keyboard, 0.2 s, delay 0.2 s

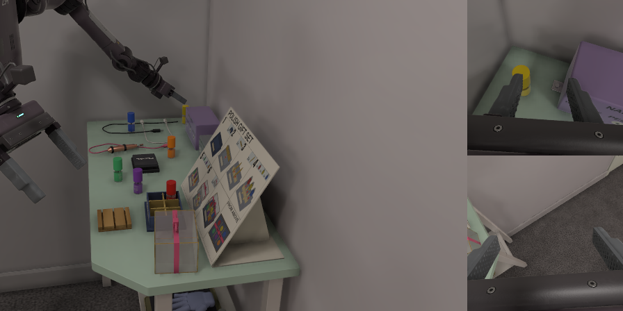R -256 372 695, 66 73 -16, -24 0 -97, 110. L -175 615 1849, 69 60 41, 52 0 -86, 52. Base. Camera 741, 2 42 91, 100 -6 0

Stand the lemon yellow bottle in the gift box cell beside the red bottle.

L> a1 f8 w7
